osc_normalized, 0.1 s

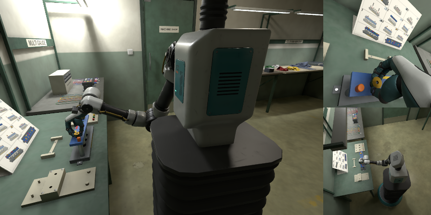R 490 -347 128, 0 1 -100, 95 -32 0, 19, tips 12 29 124, 25 61 125, 5 66 126, -10 43 56, -22 42 51. Base. Camera 198 424 555, -16 -91 -38, -98 18 0

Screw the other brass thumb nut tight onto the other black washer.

[0.000, 0.000, 0.000, 0.000, 0.000, 0.000, 0.52, -0.002, -0.019, 0.001, 0.002, 0.016, 0.001, 0.001, 0.015, 0.001, 0.000, 0.000, 0.000, 0.000, 0.000, 0.000, 0.000, 0.000, 0.000]
